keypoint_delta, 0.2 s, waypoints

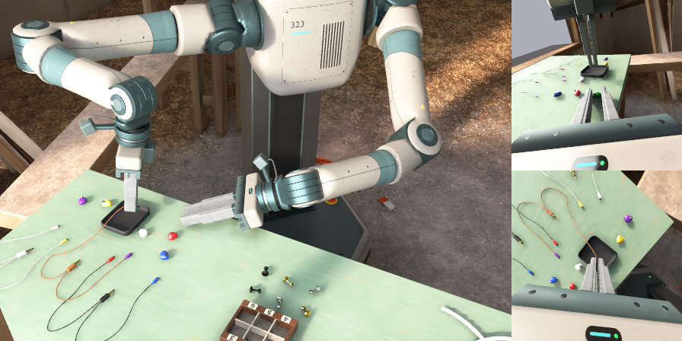R -266 782 911, -15 99 -1, -6 0 100, 5. L -146 814 909, -95 32 3, 3 1 100, 20. Camera 830, 0 61 80, 100 0 0

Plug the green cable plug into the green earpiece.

R545498499505501509508500499 L500501500500500480501501520
